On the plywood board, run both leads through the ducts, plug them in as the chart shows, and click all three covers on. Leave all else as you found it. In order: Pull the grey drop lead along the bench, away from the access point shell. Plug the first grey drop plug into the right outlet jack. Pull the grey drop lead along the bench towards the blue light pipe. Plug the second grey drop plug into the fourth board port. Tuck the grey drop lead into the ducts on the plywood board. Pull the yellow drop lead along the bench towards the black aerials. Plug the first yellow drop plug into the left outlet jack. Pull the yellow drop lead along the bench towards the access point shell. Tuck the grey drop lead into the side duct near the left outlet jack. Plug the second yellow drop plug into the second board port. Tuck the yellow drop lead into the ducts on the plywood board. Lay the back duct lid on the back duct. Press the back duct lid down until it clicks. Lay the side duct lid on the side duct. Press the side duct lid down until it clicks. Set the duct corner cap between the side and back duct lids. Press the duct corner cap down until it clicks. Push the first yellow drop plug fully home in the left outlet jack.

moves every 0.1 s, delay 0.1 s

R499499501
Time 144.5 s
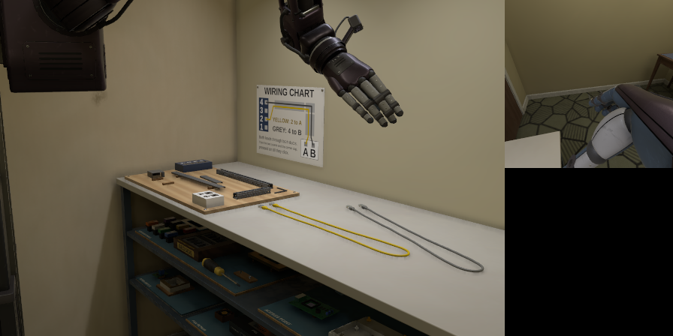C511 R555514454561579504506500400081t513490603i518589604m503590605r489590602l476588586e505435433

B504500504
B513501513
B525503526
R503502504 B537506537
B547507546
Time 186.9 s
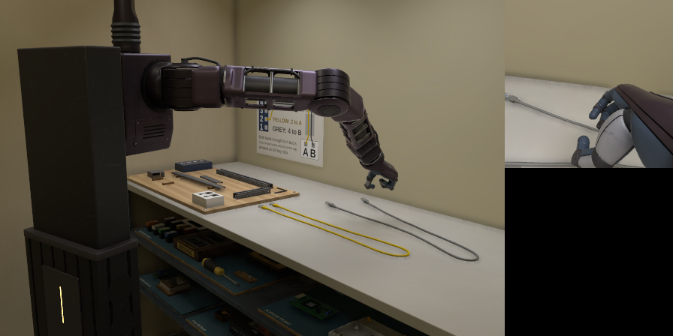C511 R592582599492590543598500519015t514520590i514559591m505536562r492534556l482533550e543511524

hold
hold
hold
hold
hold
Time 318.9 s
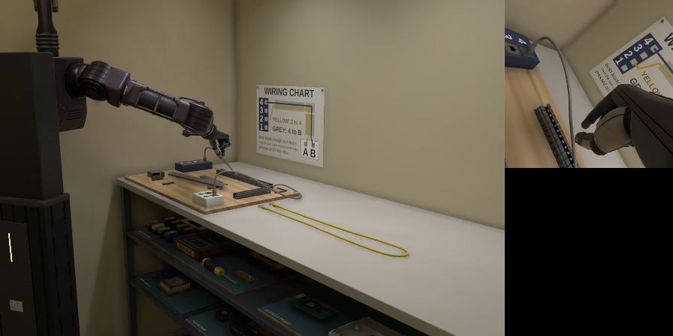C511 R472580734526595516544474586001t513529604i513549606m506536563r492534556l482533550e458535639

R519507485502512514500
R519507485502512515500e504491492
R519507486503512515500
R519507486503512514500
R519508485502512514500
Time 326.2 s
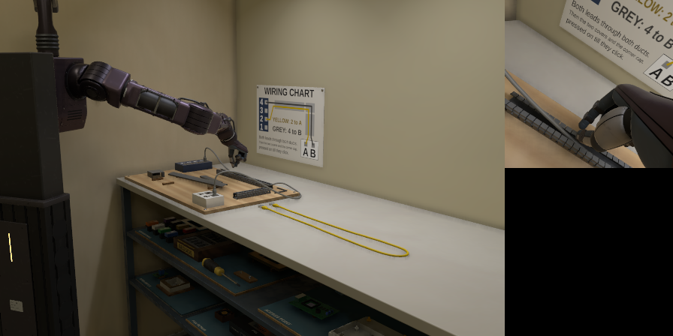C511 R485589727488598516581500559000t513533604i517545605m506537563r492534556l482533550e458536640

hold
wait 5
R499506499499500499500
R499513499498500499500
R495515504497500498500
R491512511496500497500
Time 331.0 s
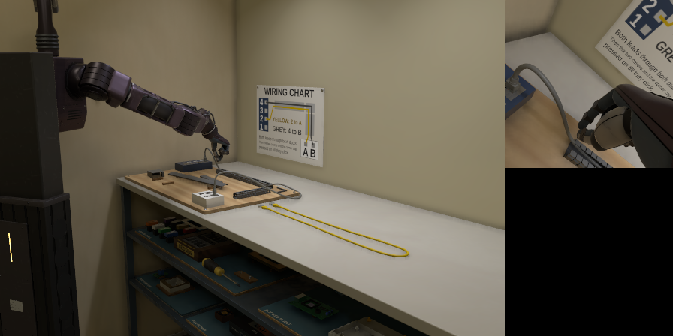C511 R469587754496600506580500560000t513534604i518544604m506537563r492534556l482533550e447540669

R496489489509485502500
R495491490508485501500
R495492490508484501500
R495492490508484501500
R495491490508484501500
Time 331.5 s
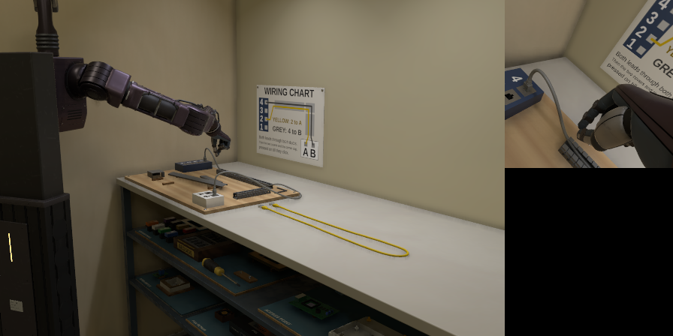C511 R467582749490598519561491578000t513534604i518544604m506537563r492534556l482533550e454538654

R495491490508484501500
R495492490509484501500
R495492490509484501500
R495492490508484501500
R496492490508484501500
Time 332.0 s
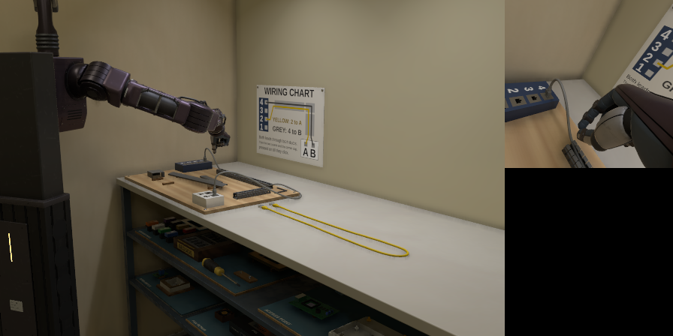C511 R465578744483594529539480590000t513534604i518544604m506537563r492534556l482533550e458535643

R496492491508485501500
R496492491508485501500
R495492491508484501500
R495492492508484501500
R495495495505490501500
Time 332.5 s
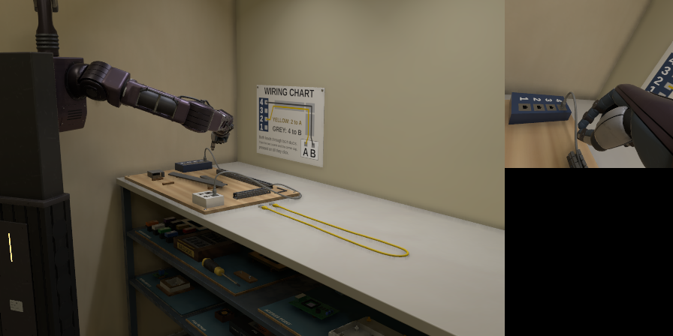C511 R464574740472589536514467593000t513534604i518544604m506537563r492534556l482533550e459535638

R497498498502496500500
hold
hold
hold
B498494497
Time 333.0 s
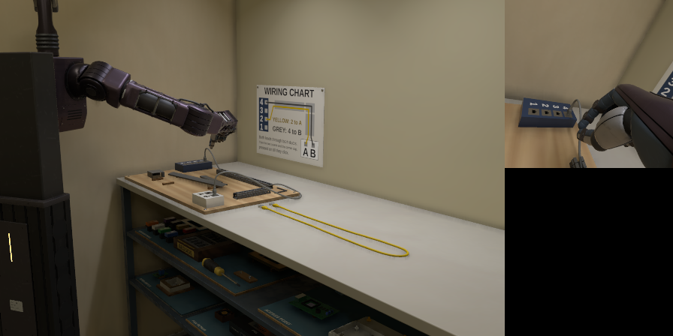C511 R462572738467587538503461592000t513534604i518544604m506537563r492534556l482533550e458536638

B494485493
B490474488
B487465484
B483456480
B481451477
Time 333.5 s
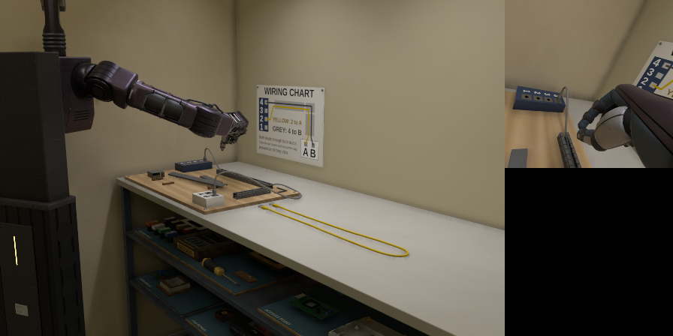C511 R477572725469587539507461592000t513534604i518544604m506537563r492534556l482533550e466536627

B480448475
B479447475
B479448476
B481451477
B483456479
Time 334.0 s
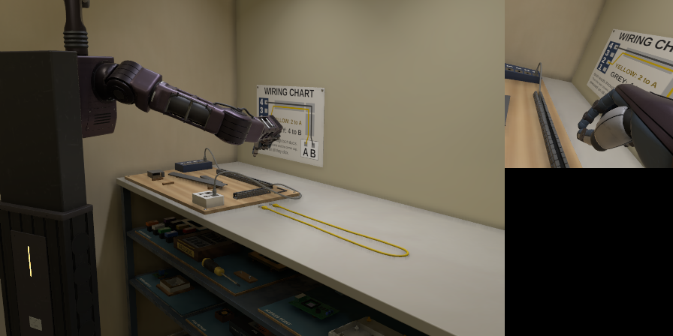C511 R505572695472587541514461591000t513534604i518544604m506537563r492534556l482533550e488537596

B486464483
B490473487
B494484492
hold
hold
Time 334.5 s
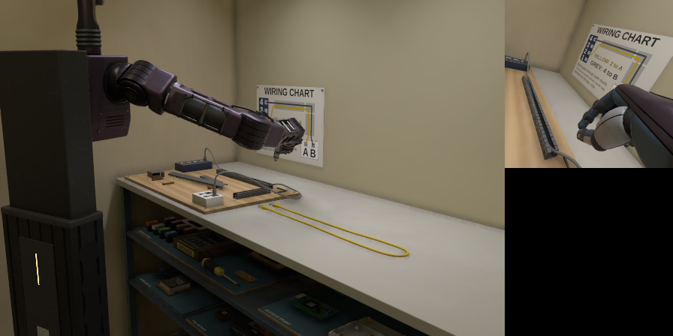C511 R523572672474587543520461590000t513534604i518544604m506537563r492534556l482533550e500536574

hold
hold
R501500498
hold
hold
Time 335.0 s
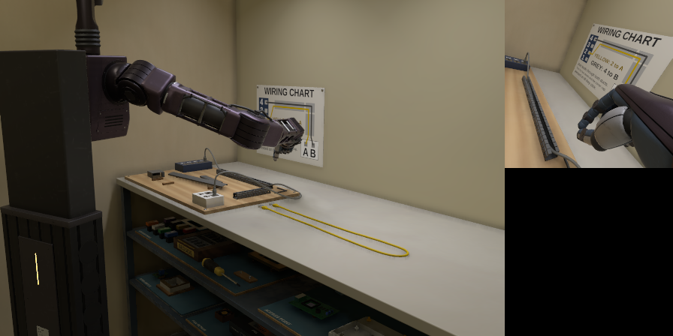C511 R522572672474587543520461590000t513534604i518544604m506537563r492534556l482533550e500536575

hold
R495502490496495497500t500490500i497507501
R492504479491490495500t500486500i495515501
R491505473489488494500
R490505473489488494500
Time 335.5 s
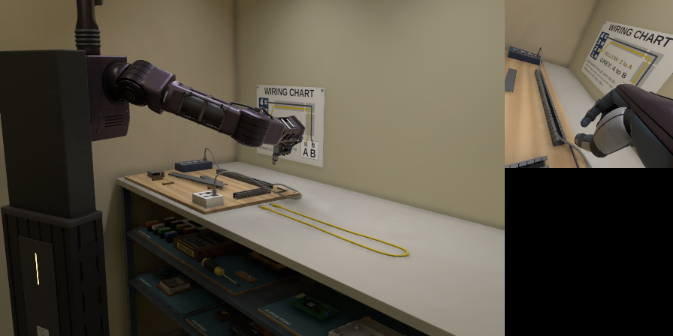C511 R521573668475590536512466593004t513527604i516550605m506537563r492534556l482533550e500535572

R490506475489488494500
R490506475489487494500
R490506474489487494500
R491506474489488494500
R490505475489488495500
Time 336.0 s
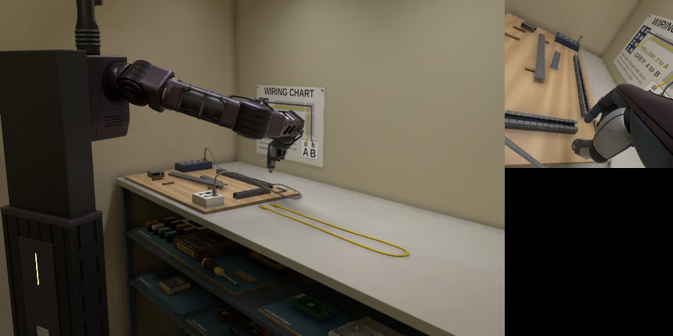C511 R516577652481598510485487598015t513520604i513559605m506537563r492534556l482533550e501529567

R490505476490489495500
R494504485494493497500
R497501494497497499500
hold
hold
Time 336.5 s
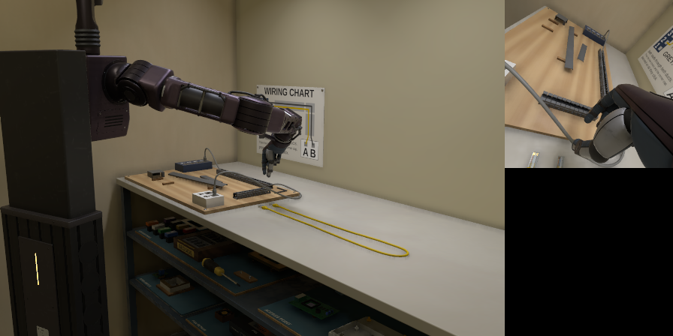C511 R513579643487599496472500596015t513520604i513559605m506537563r492534556l482533550e501526564

R499500501
hold
R499500501
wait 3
R499513501
R499526500
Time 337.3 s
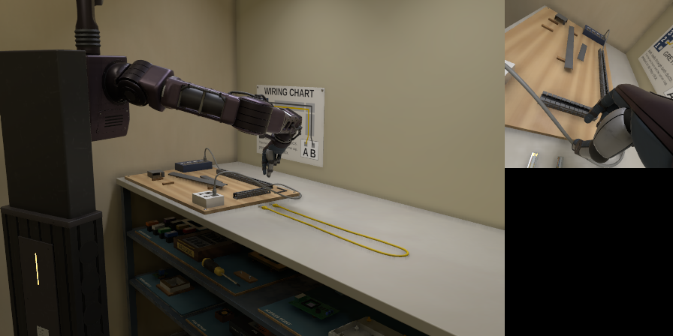C511 R514580643486599496472500596015t513520604i513559605m506537563r492534556l482533550e501526564

R498527500
R499520500
R499516501
R498515500
R498509500
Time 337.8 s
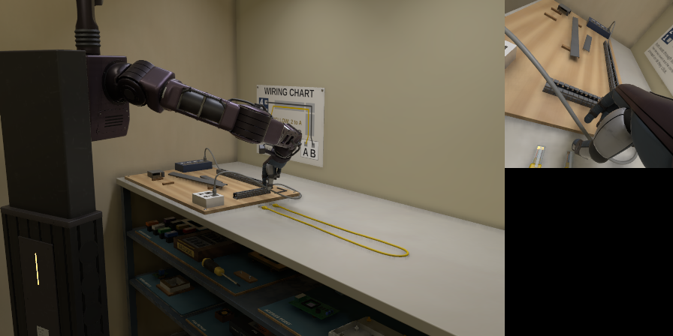C511 R513592644486599496472500596015t513520604i513559605m506537563r492534556l482533550e500532566

R499503500
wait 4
R499499500
R499498500
hold
hold
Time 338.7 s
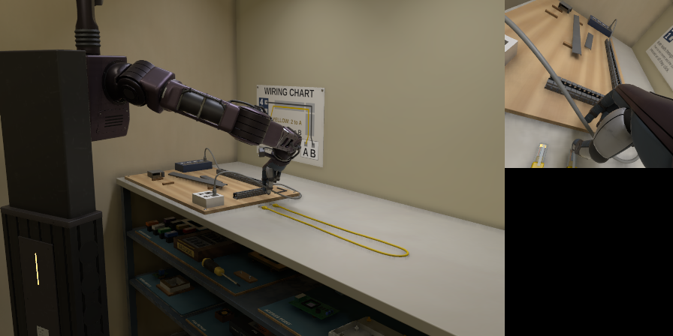C511 R513593643486599496472500596015t513520604i513559605m506537563r492534556l482533550e500533566

hold
Rt500509500i500491500
Rt501512497i501488497m500500499r500500499l500500499
Rt500503500i500497500r499500500l501500500
Rt500501501i500498501
Rl500500501
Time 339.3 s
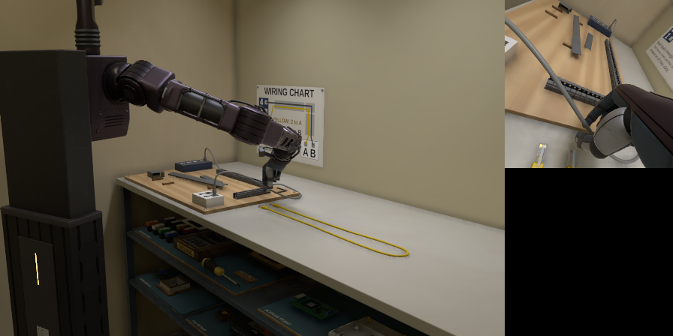C511 R513593643486599496472500596004t513528603i513551604m506537562r491534555l482533550e500533566

Rt500501501
Rt501511497i502487496r501500499l500500499
Rt500502500i500499500r501500500l501500500
hold
hold
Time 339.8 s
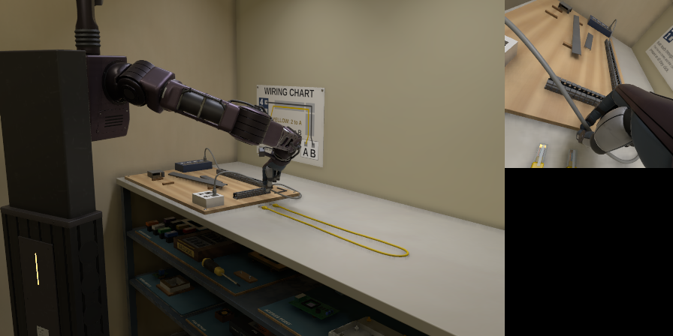C511 R513593643486599496472500596000t513532603i514544604m506537562r492534555l482533550e500533566

hold
Rt501505500i503498500
Rt500505500i504495499
hold
hold
hold
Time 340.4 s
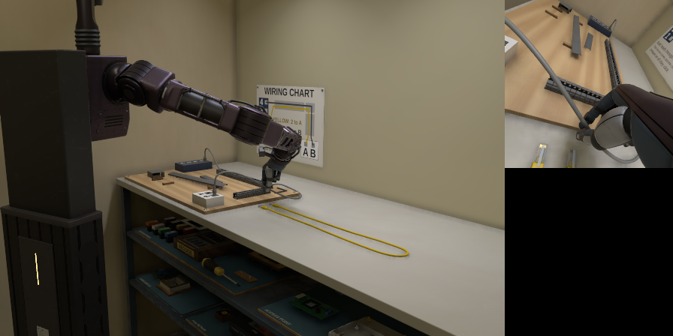C511 R513593643486599496472500596000t513533605i516546605m506537562r492534556l483533550e500533566

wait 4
R496490501
R492480502
R484475506500499499500
R475476510500498500500e503488498
R469481514500498500500
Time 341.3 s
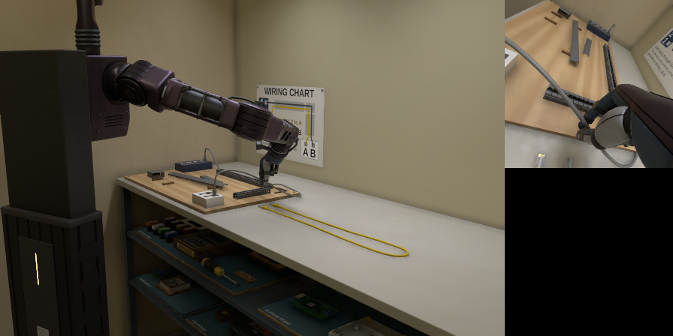C511 R510587645487599496472500596000t513534605i517545605m506537562r492534556l483533550e501530565

R469487517
R469492520500501500500
R473495520500502501500
R483497513
hold
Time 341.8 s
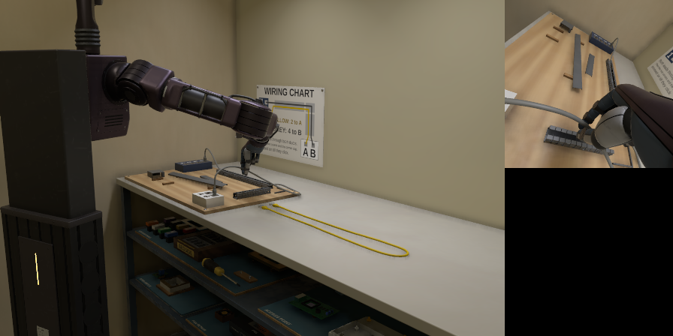C511 R495580653487599496472500596000t513534605i517545605m506537562r492534556l483533550e501530569

R498499500
hold
R501500500
R512501502500501499500
R525502504500502499500
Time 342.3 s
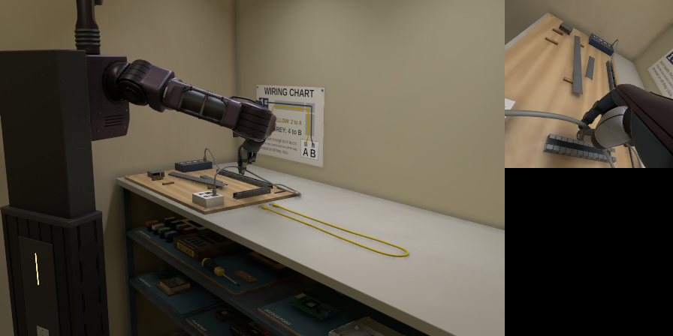C511 R494580654486599496472500596000t513534605i517545605m506537562r492534556l483533550e501530569

R533503505500502500500
R533504504500502500500t500501499
R531504505500502500500
R529505505500502499500
R527507505500502499500
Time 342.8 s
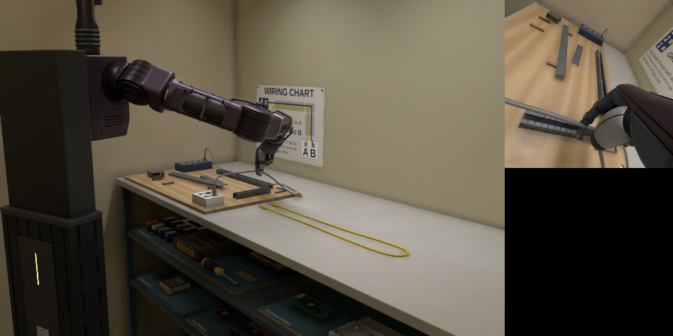C511 R508582656486599496475500597000t513533605i517545605m506537562r492534556l483533550e501532574

R526508506
R525509506500502500500
R523508505
R514505503500502499500
R504501501500501499500
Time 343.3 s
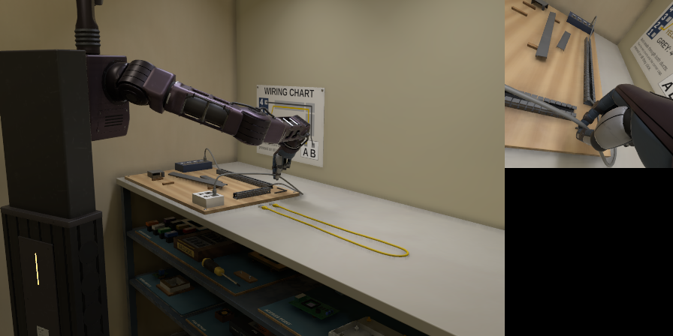C511 R523586659486599497478500598000t514534604i517545605m506537562r492534556l483533550e501535584

hold
hold
hold
R510497492500503501500
R520494483500507502500
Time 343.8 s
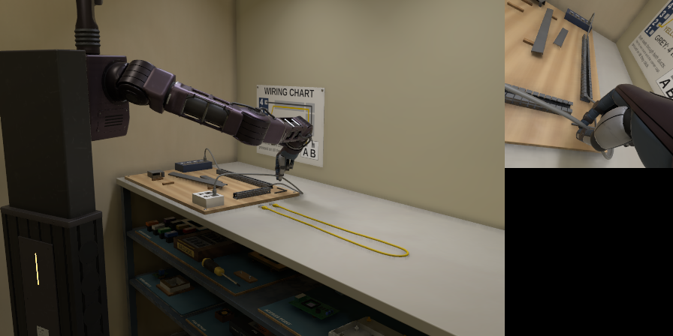C511 R525587659486599497479500598000t514534604i517545605m506537562r492534556l483533550e500536585

R521494477500508502500
R517495474500508502500
R506496471499507501500
R494497471499505500500
R482498476500501499500e500485463
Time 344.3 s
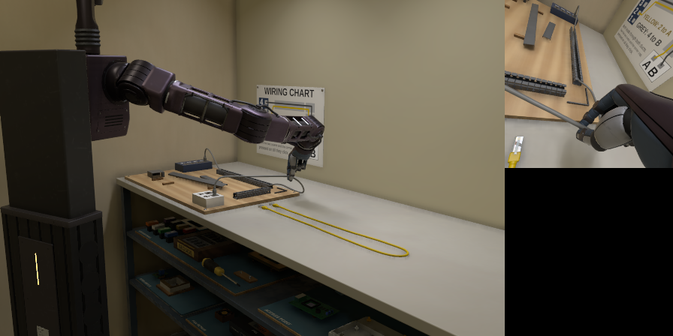C511 R533585648483598499492500600000t514533604i517545605m506537562r492534556l483533550e501533576

R473499482500497498500
R468500488500495498500
R468500491500494499500
R479500495500495499500
R491499498
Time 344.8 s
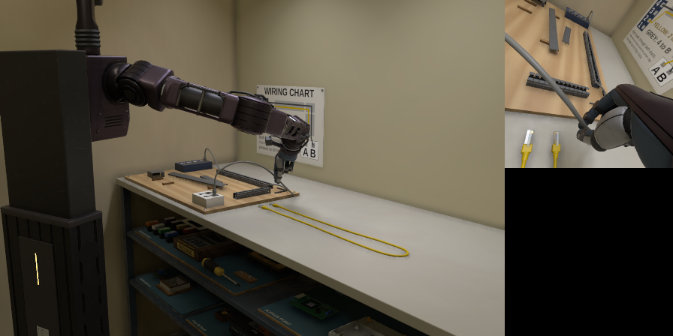C511 R521584638486599498487500599000t513534604i517545605m506537562r492534556l483533550e501525561

hold
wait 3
R499500500
hold
hold
hold
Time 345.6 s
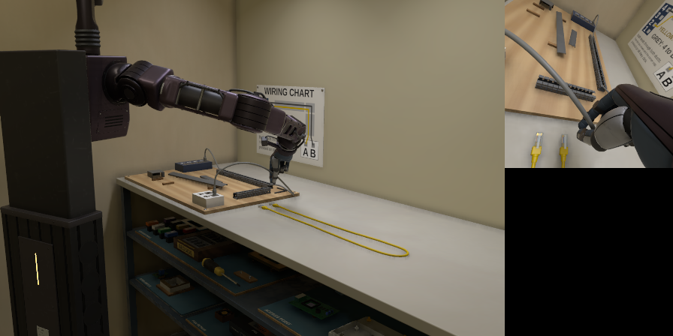C511 R519584638486599498485500599000t513534604i517545605m506537562r492534556l483533550e501525560

R485495504500497500500
R471490508500493500500
R464488511500491500500
R464489513500491500500
R466490517500493500500
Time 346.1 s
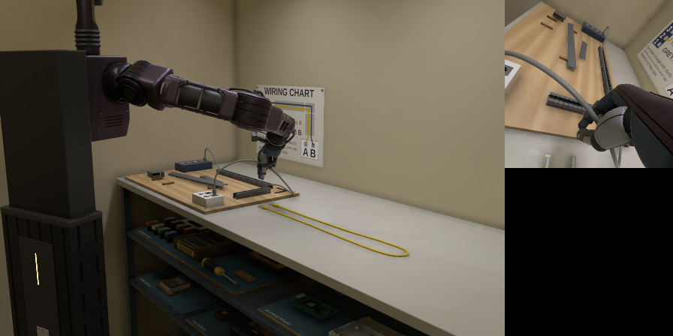C511 R510581640487599497478500597000t513534604i517545605m506537562r492534556l483533550e501524559

R470491522500496500500
R472493526500498501500
R474494527
R476496527
R478497527501502500500
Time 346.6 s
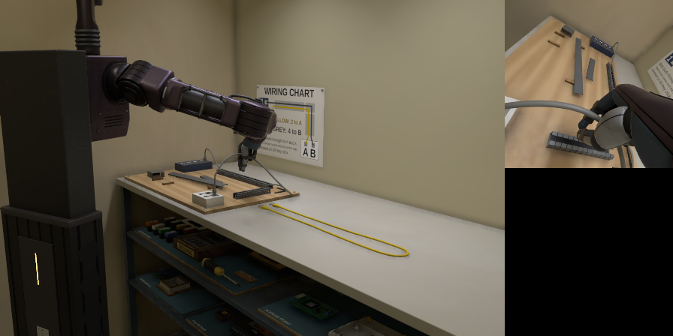C511 R493577653486599495470500596000t513534604i517545605m506537562r492534556l483533550e501529567

R479498528501504500500
R481499527500504499500
R488500517500503499500
hold
R499499500
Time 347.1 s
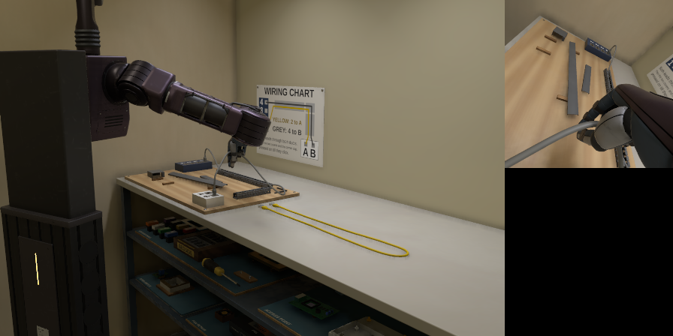C511 R485577665487599497476500597000t513534604i517545605m506537562r492534556l483533550e501535578

hold
hold
R492500511500504500500
R486501521500508500500
R483502526500510500500
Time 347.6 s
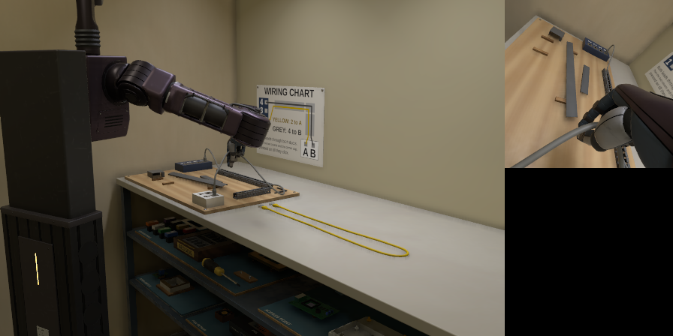C511 R484577666487599497478500597000t513534604i517544605m506537562r492534556l483533550e500536579

R484502526500510500500
R486503525500509500500
R488504524500509500500
R489505524499510500500
R490505523499509500500e494506521
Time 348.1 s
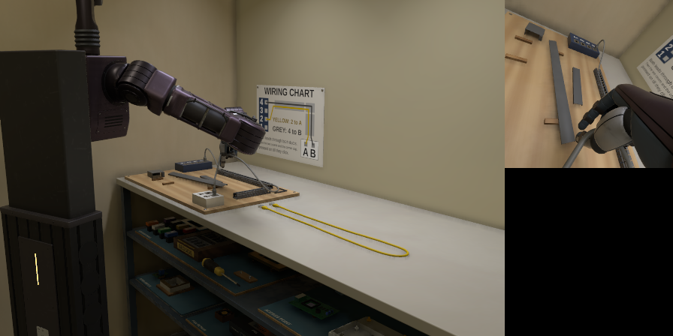C511 R476579679486599500496499600000t512530605i517544605m506537562r492534556l483533550e497542590

R493502518
R497499510499502500500
hold
hold
R501499498499499500500
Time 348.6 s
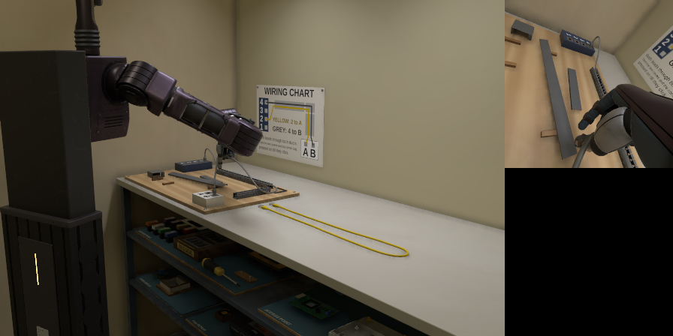C511 R474581683486599501503499600002t511526605i517544605m506537562r492534556l483533550e495545595

R503501491499497500500
R504502486498496500500
R504502485498497500500
R502501490499498500500
R501500495
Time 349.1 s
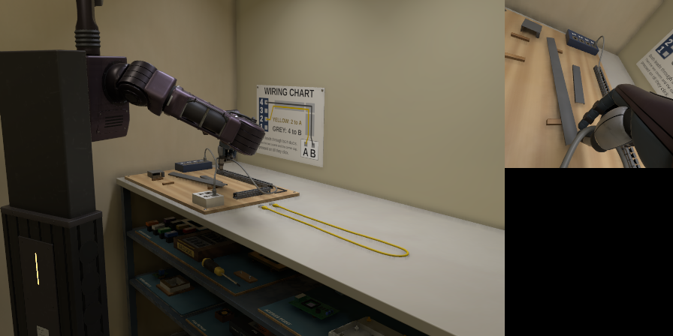C511 R475581678486599500499500600000t513533604i517544605m506537562r492534556l483533550e497543590

hold
hold
hold
hold
hold
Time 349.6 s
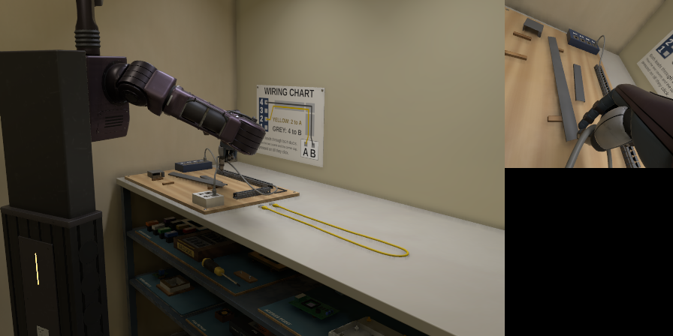C511 R476582677486599500498500600000t513534604i517544605m506537562r492534556l483533550e497543589

R499500499
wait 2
R499500500
hold
R502495496500499501500
R507486490500498503500
R511479485500498505500
R512478483499498505500
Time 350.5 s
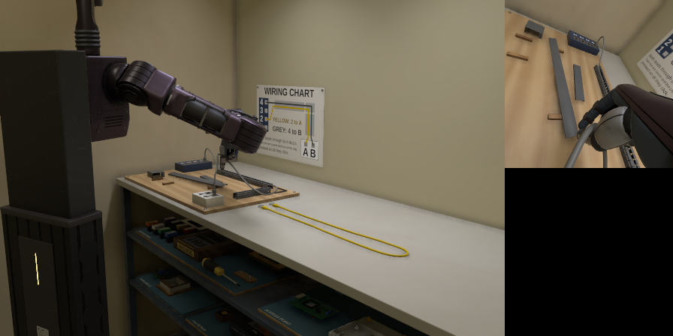C511 R477579675484599500497500600000t513534604i517544605m506537562r492534556l483533550e498541587

R511477484499497506500
R510477486500497506500
R509478487500499507500
R507479488499500508500
R504483492499500507500
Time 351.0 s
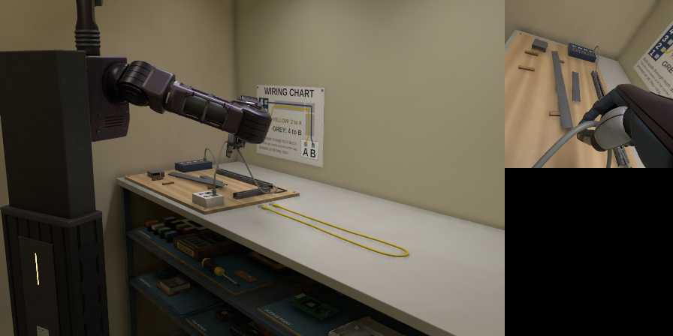C511 R483568668475597499493500600000t513534604i517544605m506537562r492534556l483533550e502533579

hold
R499498500
hold
hold
R496497496500500501500
R493494491500500502500
